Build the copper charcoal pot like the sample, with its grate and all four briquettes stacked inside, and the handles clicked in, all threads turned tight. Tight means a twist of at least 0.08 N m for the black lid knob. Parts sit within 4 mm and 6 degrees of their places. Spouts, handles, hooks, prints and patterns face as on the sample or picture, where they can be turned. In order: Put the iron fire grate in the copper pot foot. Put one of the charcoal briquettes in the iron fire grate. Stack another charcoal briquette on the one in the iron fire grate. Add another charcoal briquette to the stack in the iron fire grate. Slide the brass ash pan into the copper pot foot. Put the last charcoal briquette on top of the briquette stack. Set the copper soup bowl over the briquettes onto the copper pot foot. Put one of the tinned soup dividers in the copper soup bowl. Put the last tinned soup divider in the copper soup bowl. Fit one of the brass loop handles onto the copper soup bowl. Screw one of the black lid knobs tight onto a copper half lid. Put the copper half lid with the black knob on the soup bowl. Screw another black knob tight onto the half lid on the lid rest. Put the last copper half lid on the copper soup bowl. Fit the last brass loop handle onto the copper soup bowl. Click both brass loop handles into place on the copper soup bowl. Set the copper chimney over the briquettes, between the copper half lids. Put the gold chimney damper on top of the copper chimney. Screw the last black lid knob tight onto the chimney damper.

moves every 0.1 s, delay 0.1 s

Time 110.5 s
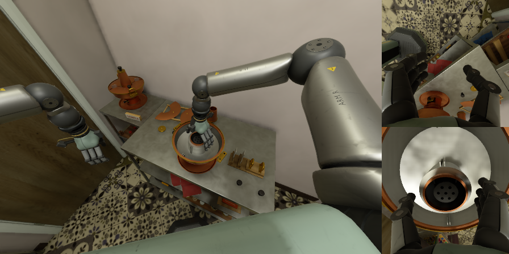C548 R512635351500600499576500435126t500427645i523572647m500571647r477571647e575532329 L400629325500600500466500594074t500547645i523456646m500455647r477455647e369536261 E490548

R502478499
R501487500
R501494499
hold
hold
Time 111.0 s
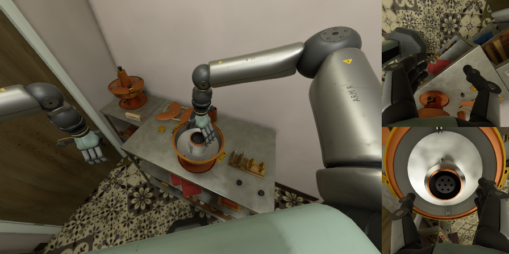C548 R512627351500600499576499435126t500427645i523572647m500571647r477571647e577527327 L400629325500600500466500594074t500547645i523456646m500455647r477455647e369536261 E490548

hold
hold
R501500499
R502500500
R502500500
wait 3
Ri500503499r500503499
Rt500499500i500511495m500501500r500512495
Rt500498500i500520490m500502500r500518491
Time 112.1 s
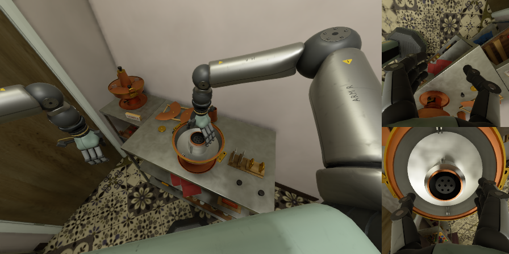C548 R513627351500600499576499435126t500427645i523573646m500571647r477572647e577527328 L400629325500600500466500594074t500547645i523456646m500455647r477455647e369536261 E490548

Rt500498500i500523488m500502500r500521489
Ri500520488m500502500r500520487
Ri500513491m500501500r500515489
Rr500508494
Ri500503497r500504497
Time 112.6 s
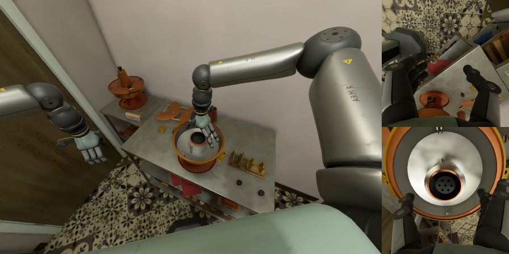C548 R513627351500600499576499435126t500425645i523600632m500574647r477598633e577527327 L400629325500600500466500594074t500547645i523456646m500455647r477455647e369536261 E490548

Rt500501500m500499500r500502499
R509500497501504500500t500505500m500495500
R521500495501511500500t500508500m500492500
R535500493500519500500t500510500m500490500
R546500492500525501500t500511500m500490500
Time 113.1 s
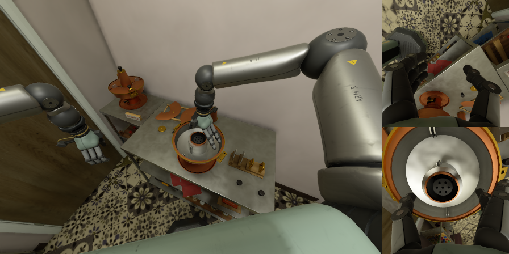C548 R519628350500600500569500427120t500430645i523600632m500568647r477603629e586528326 L400629325500600500466500594074t500547645i523456646m500455647r477455647e370536261 E490548

R552501491500528501500t500509500m500490500e546505483
R554501490500529500500t500507500m500489500e546505480
R553501490500529500500t500506500m500489500e545507477
R554502491500530500500t500506500m500489500e544509474
R552509491499529500500t500507500m500489500
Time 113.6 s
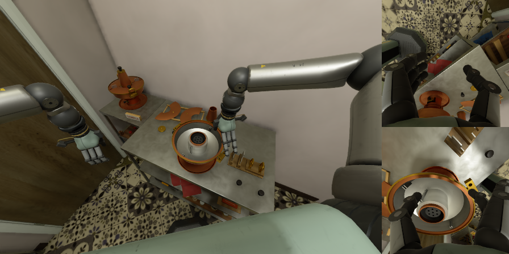C548 R543628347499600501527501404095t500441645i523600632m500553647r477602629e606530317 L400629325500600500466500594074t500547645i523456646m500455647r477455647e369536261 E490548

R549518491499527500500t500507500m500489500
R546525491500525500500t500508500m500489500
R544527492500525499500t500509500m500495500
R538523493500522499500t500509500m500495500
R533521493500519500500t500509500m500496500
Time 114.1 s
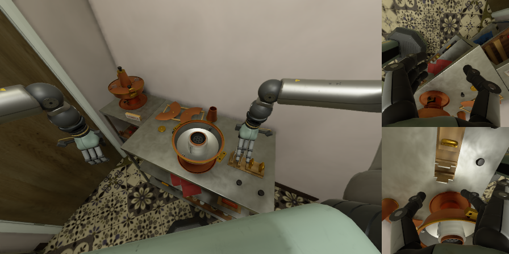C548 R571640343499600500473500404069t500452646i523600632m500538647r477602629e628542301 L400629325500600500466500594074t500547645i523456646m500455647r477455647e369536262 E490548

R521518496500512500500t500509500
R510516498t500504500e501504500
R502511499t500510499i500501499m500481496r500499501e496500505
Rt500501499i500503497m500500499r500500499
R499500499501500500500t500503499m500503500
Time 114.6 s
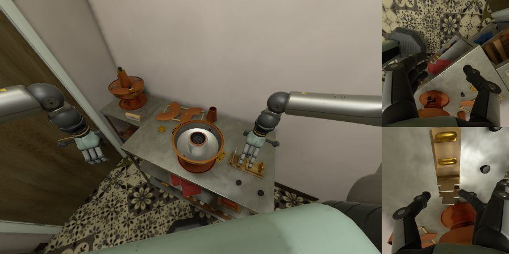C548 R578648342499600500459500409048t500462645i523599632m500527646r477602630e630545299 L400630325500600500466500594074t500547645i523456646m500455647r477455647e369536262 E490548

R500498499
Rt500501500i500503498r500504496
Rr500504496
Ri500504496r500504496
Ri500502498r500504496
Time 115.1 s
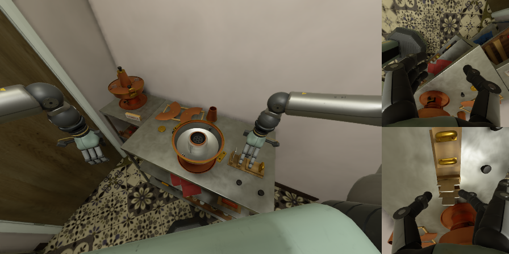C548 R578648342499600501459501409054t500463645i523600631m500534647r477599632e630545298 L400629325500600500466500594074t500547645i523456646m500455647r477455647e369536262 E490548

Rr500504496
Rr500504496
R498501498498500500500
R495504499496500501500
R495508499495500501500
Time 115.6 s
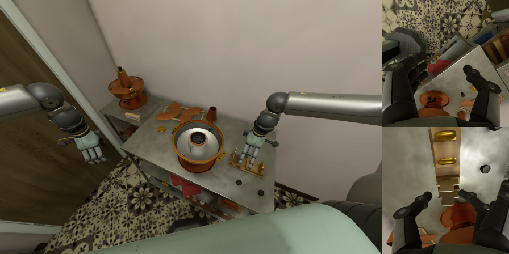C548 R577649342499600498459498409054t500463645i523602629m500535647r477599633e629545300 L400629325500600500466500594074t500547645i523456646m500455647r477455647e369536262 E490548

R496514499496500501500r500504496
R498515499e494509508
R500513499e497513504
R501509499500500500500r500504496
hold
